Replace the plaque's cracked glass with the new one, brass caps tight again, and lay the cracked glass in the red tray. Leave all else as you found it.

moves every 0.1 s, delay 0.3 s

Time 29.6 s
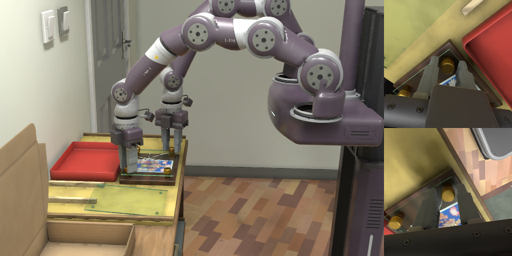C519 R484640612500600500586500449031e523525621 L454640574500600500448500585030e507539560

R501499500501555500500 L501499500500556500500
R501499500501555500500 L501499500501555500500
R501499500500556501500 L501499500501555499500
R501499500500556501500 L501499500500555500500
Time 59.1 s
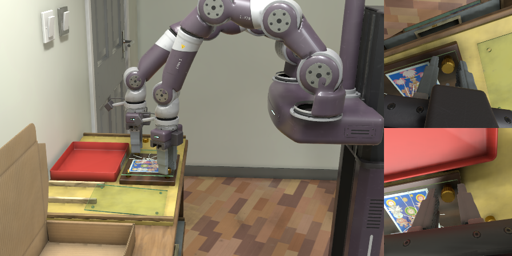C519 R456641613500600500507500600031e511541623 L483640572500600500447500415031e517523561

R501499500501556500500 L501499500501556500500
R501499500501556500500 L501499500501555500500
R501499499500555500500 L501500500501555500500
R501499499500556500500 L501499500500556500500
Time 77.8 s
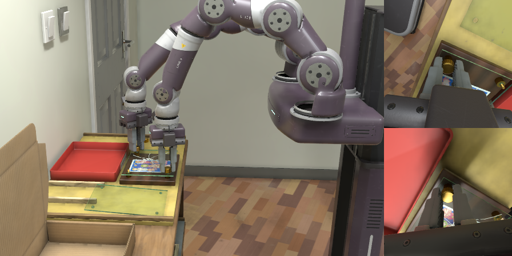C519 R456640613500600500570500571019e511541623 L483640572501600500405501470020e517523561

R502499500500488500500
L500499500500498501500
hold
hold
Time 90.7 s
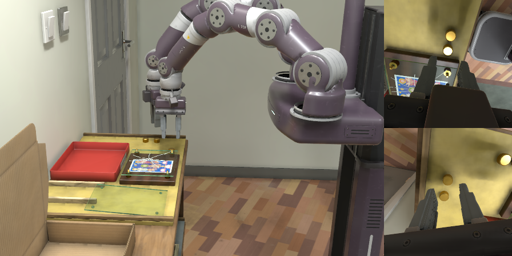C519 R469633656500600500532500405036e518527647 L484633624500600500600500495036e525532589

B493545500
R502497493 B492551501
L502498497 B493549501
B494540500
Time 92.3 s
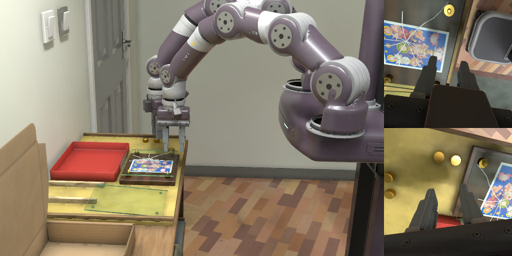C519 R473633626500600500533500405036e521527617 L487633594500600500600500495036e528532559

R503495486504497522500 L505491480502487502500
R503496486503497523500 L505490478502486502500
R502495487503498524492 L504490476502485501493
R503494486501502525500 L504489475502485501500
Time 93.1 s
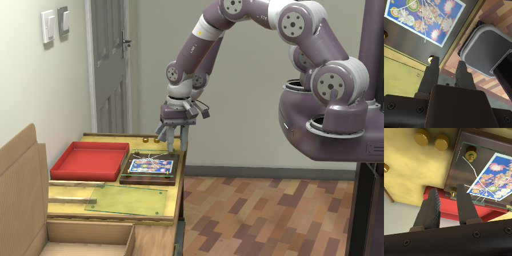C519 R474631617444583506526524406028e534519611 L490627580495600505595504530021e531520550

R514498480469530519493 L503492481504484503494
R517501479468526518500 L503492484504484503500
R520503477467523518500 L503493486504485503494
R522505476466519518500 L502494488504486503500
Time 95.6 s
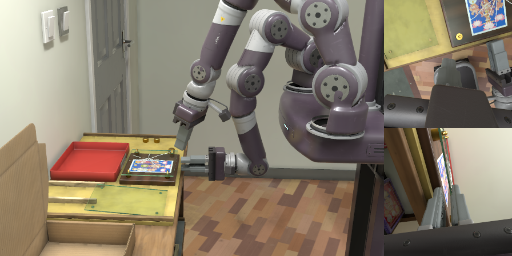C519 R492643592400500499500400500014e539576587 L492618560472595515547500588000e540504535

R493499500
R493499500
R493499500
R492499500
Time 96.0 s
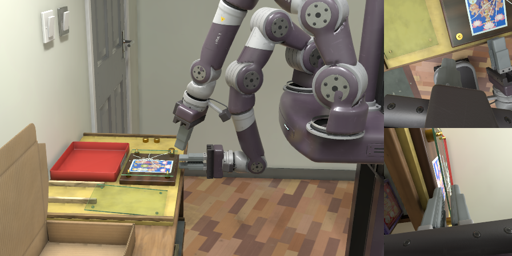C519 R491642592400500499500400500014e538574588 L492618560472595515547500588000e540504535

R492499501 L500500500
R492499501
R492499500
R492498500
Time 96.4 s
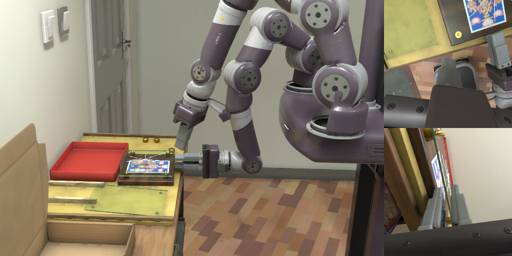C519 R487642592400500499500400500014e537574589 L492618560472595515547500588000e540504535

R493496500
R494494500
R496494500
hold
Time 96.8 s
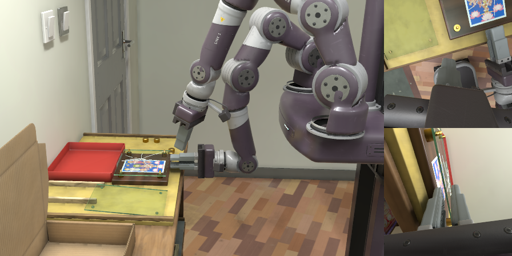C519 R483641592400501499499400500015e535573590 L492618560472595515547500588000e540504535

hold
R501499500500500500486
hold
hold
hold
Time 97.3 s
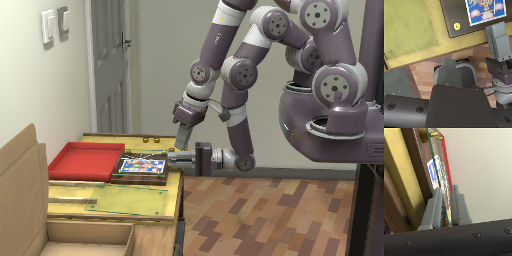C519 R482640592400500499500400500014e535572590 L492618560472595515547500588000e540504535

hold
R502495500
R502489500
R501483499
R501480499
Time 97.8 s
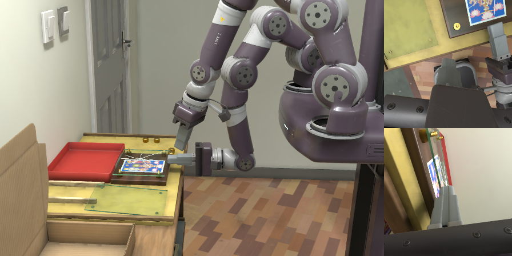C519 R482640592400500499500400500000e535572590 L492618560472595515547500588000e540504535

R501486500
hold
hold
hold
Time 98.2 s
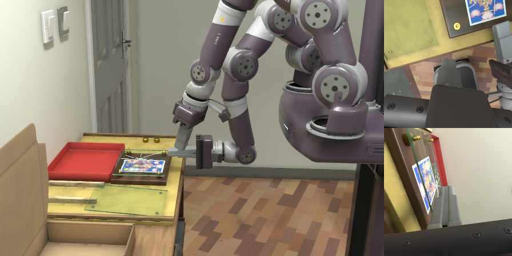C519 R482633592400501499499400500000e535565590 L492618560472595515547500588000e540504535

R507509499500500501514
R513519499
R511524499500500500500
R504522500
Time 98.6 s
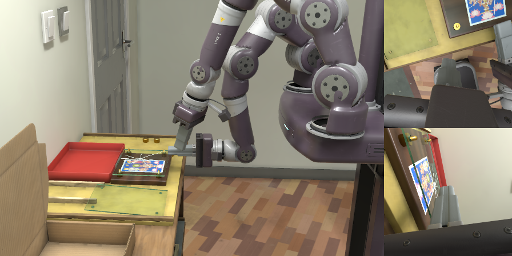C519 R482633592400500499500400500000e535564590 L492618560472595515547500588000e540504535

R501514500
R501505500
hold
hold
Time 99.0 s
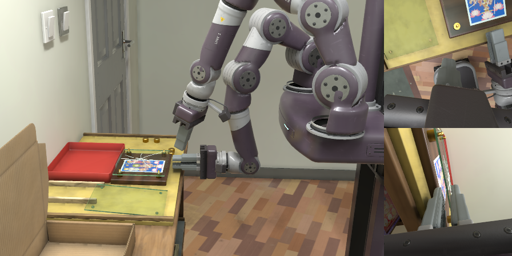C519 R485643592400500500500400500014e536574589 L492618560472595515547500588000e540504535

R501495499
R501492498
R498493498
R495497499
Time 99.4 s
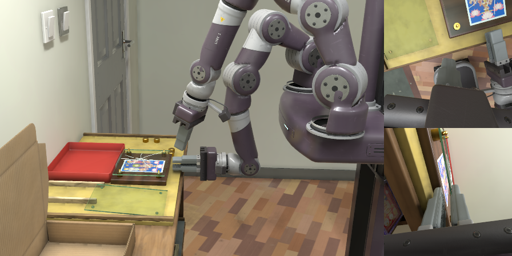C519 R486643592400500499500400500014e536576589 L492618560472595515547500588000e540504535

R493499500
R493499501 L501499500
R493499501
R493499501
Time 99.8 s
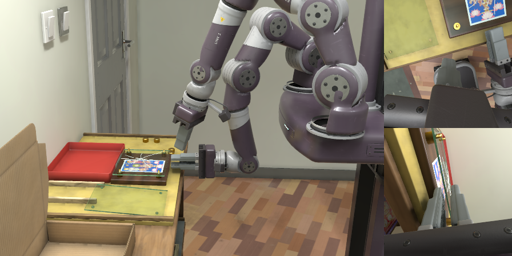C519 R484641591400500499500400500014e536573589 L492618560472595515547500588000e540504535

R493499500
R493499500
R493499500
R493498501
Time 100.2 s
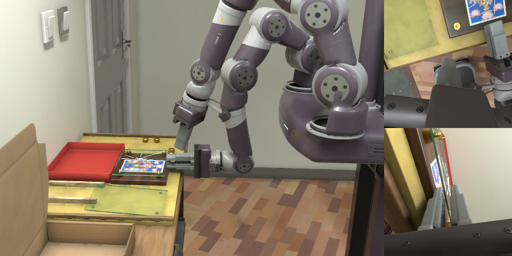C519 R480641592400500500500400500014e535573590 L492618560472595515547500588000e540504535

R494497501
R495496500
hold
hold
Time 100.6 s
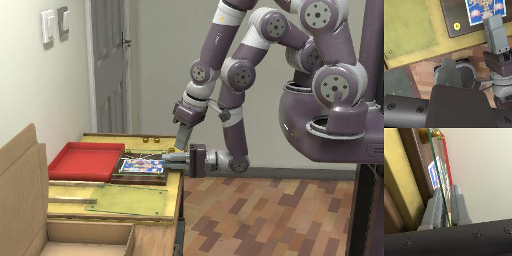C519 R477641592400500500500400500014e533573591 L492618560472595515547500588000e540504535

hold
R500498500500500500486
hold
R500498499500500501500
hold
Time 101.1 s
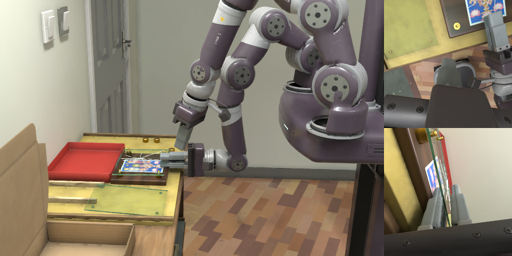C519 R476640592400500500500400500014e533572592 L492618560472595515547500588000e540504535

R501499500
R501501500
R504502499
R508500499
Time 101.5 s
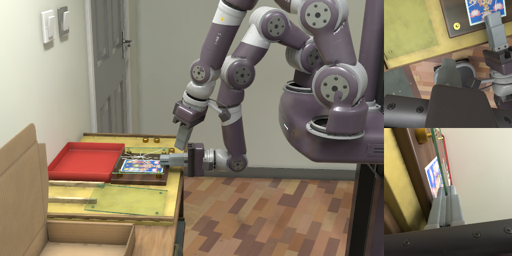C519 R476640592400501500499400500002e533572591 L492618560472595515547500588000e540504535

R511499499
R512499500
R512499500
R511498499
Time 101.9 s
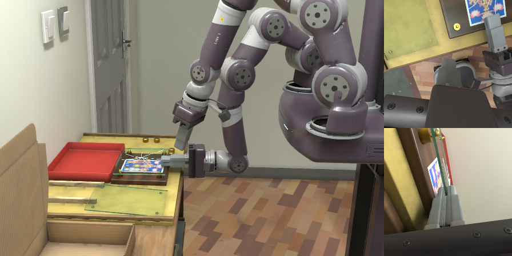C519 R477641592400500500500400500002e533573591 L492618560472595515547500588000e540504535

R508498499
hold
R501497500
R500494500
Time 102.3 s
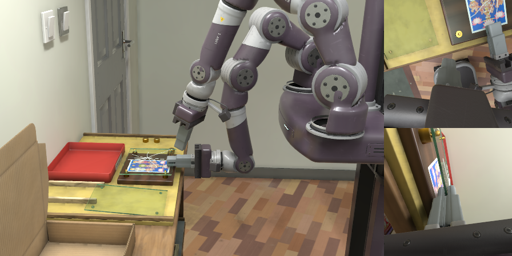C519 R482641592400500500500400500002e535573590 L492618560472595515547500588000e540504535

R500491500
R501488500
R501483499
R501480499
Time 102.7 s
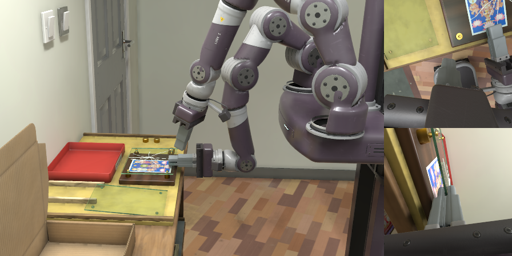C519 R482641592400501500499400500002e535572590 L492618560472595515547500588000e540504535

R501484500
R500491500
hold
hold
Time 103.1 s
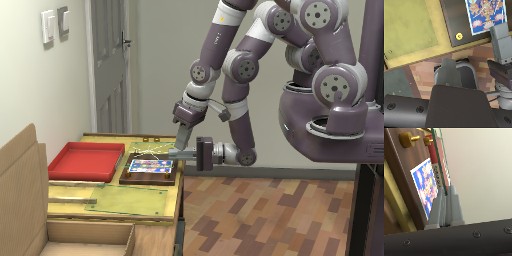C519 R483635592400501500499400500002e535566590 L492618560472595515547500588000e540504535

hold
R490490503499502501500
R477482506497503501500
R466478508496503496500
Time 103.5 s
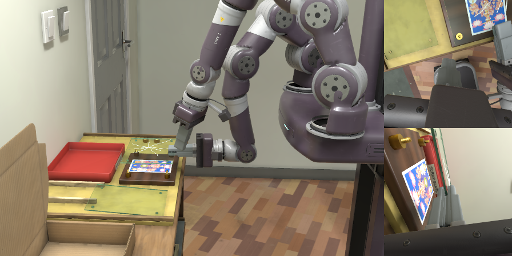C519 R482632592400501500499400500002e535564590 L492618560472595515547500588000e540504535

R462478509496503490500
R458478510496503486500
R458481509496502485500
R456483510496501485500
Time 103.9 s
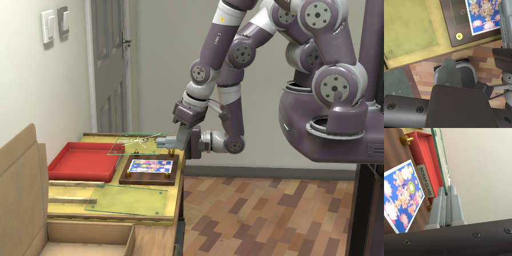C519 R471626594400506503494400504002e533557592 L492618560472595515547500588000e540504535

R456487510497499485500
R456491510498498484500
R454493509500498484500
R455497509501497485500
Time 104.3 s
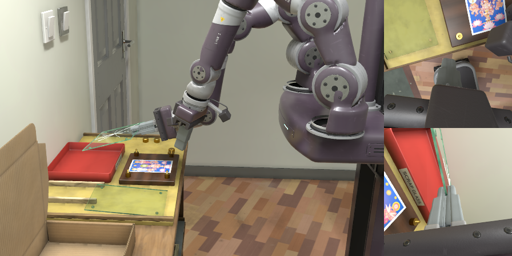C519 R452619598405530504471405510002e530538598 L492618560472595515547500588000e540504535

R456499509501497487500
R463501508502497488500
R471501506502497489500
R485500503502498494500
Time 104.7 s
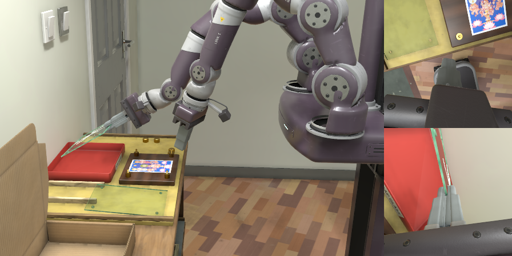C519 R432617602415553501447415509002e525532603 L492618560472595515547500588000e540504535

R496498500501499499500
hold
hold
R500499499
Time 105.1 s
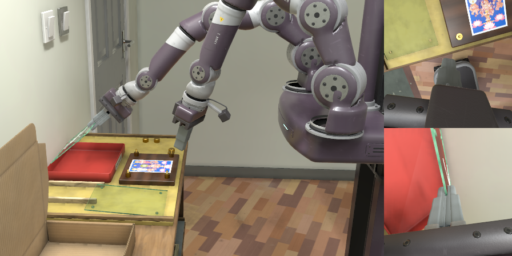C519 R421618605423564500436424504002e519535605 L492618560472595515547500588000e540504535

hold
R501503500
R502511500
R502516499
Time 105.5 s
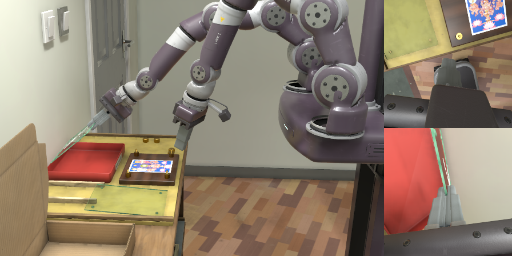C519 R421618605423564500436423504002e519535605 L492618560472595515547500588000e540504535

R501516499
R501512499
R501508500
R501504500500500500540
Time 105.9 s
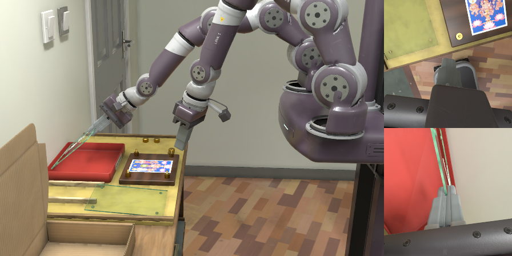C519 R421623605423564499436423504002e518539605 L492618560472595515547500588000e540504535

R501501500500500500540
R502500499500500500540
R501499499500500500517
hold
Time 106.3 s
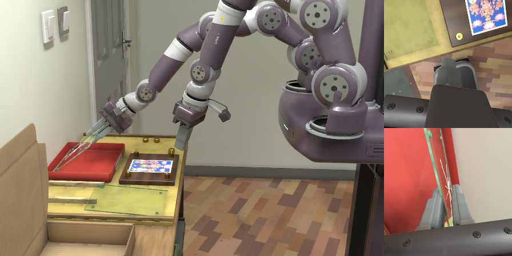C519 R421627605423564499436423504032e516542605 L492618560472595515547500588000e540504535

hold
R502502500500500498500
R504509500500500494500
R504515500500500492500
R504516500499500491500
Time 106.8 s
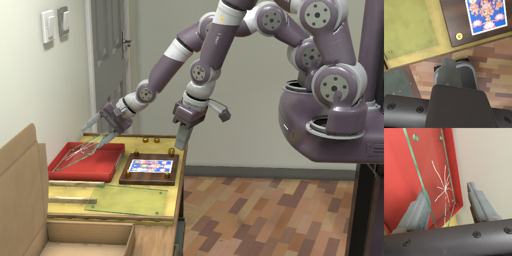C519 R421627604423564499436423504060e516542605 L492618560472595515547500588000e540504535

R503516500499501491500
R502514500499501492500
R502513499499501492500
R502511499500501493500
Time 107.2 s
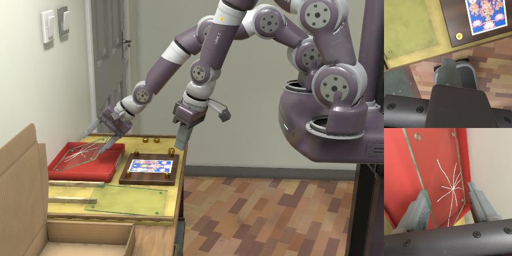C519 R422634605431572499428431505060e515545605 L492618560472595515547500588000e540504535

R502510500500500495500
R502507500499500496500
R502504500499501496500 L494502496500498500518
R503502500500501494500 L481507490499495499500
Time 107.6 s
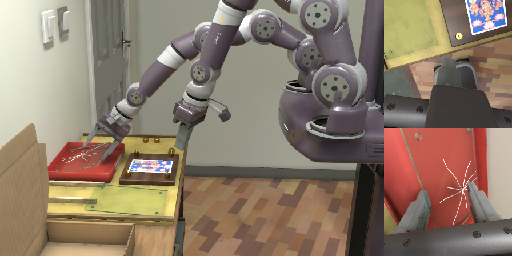C519 R423640605440580499420441506060e512550605 L492618560472595515547500588000e540504535

R505502499500501493500 L470511484499493498521
R505501499499502492500 L464513481499493498500
R505501499499502491500 L463513480499493499524
R506501500499502491500 L462513479499493499500
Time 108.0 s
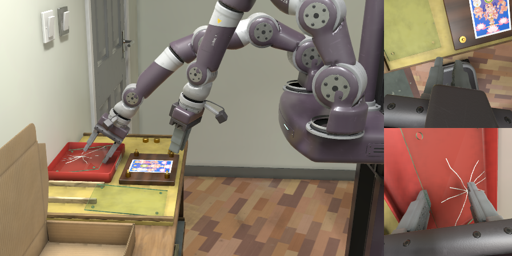C519 R424643605447585499416447507060e511553605 L488619558472595513544500590018e537506534

R506494500499502494500 L462513480499493499500
R505482500499501497500 L461513480500493500500
R505474499 L464512481500494501500
R505469499 L469511483500495501500
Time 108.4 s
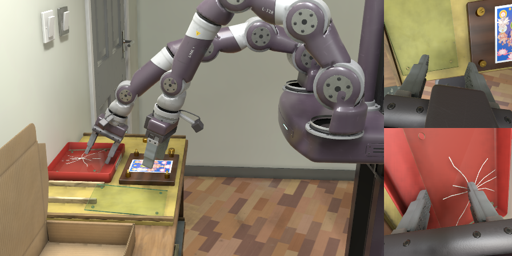C519 R425644605457590500410457510060e510555605 L474625551474596510536500593060e526514531

R505475499 L479507489500497501500
R503487500 L490502495
L498499499
hold
